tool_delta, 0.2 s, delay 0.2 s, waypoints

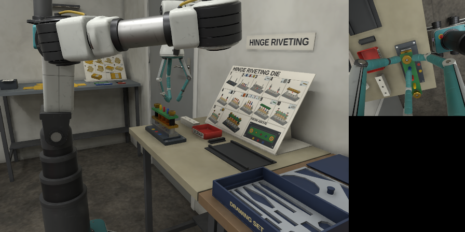R -8 185 910, 0 100 0, -95 0 31, 32, tips 0 -22 199, 21 7 199, -17 15 199. Base. Camera 356, 0 27 96, 100 0 0

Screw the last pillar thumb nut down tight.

R561470439500500500528t500486500i511510500m486504500 B500500500
